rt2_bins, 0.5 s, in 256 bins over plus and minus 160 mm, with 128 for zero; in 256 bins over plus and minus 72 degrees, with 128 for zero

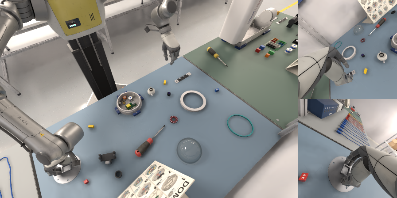R 676 -393 19, 0 -1 -100, -19 -98 1, 46, tips 13 19 134, 26 81 136, 7 82 135, -11 43 72. L 514 302 145, 0 0 -100, -100 0 0, 14, tips 15 -29 134, 16 -73 135, 7 -47 80, -11 -43 71. Base. Camera 1014 -154 705, -50 31 -81, 57 82 -4

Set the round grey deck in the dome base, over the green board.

0 128 128 128 128 128 128 171 128 129 128 128 125 128 128 124 128 128 128 128 128 128 128 128 128 128 220 128 128 128 128 128 128 128 128 128 128 128 128 128 128 128
